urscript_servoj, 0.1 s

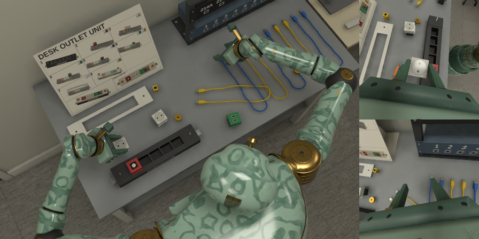R joints 82 67 -79 105 -127 64 4, 580 -330 160, 54 19 -82, 34 -94 1, 59. L joints 62 54 -56 111 -111 88 -71, 456 166 145, -2 -57 -82, -100 5 -1, 44. Torso joints 289. Base. Camera 34 164 1430, 29 -16 -94, -50 -86 -1
servoj([1.4396, 1.1745, -1.3800, 1.8264, -2.2198, 1.1093, 0.0741]) # right
rq_move(119) # right
servoj([1.0885, 0.9427, -0.9752, 1.9309, -1.9335, 1.5443, -1.2477]) # left
rq_move(154) # left
set_torso([0.289])
set_base([0.000, 0.000, 0.0000])

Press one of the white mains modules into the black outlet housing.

servoj([1.4388, 1.1739, -1.3804, 1.8255, -2.2202, 1.1084, 0.0744]) # right
servoj([1.0493, 0.8936, -0.9899, 2.0730, -2.0295, 1.4950, -1.0312]) # left
rq_move(185) # left
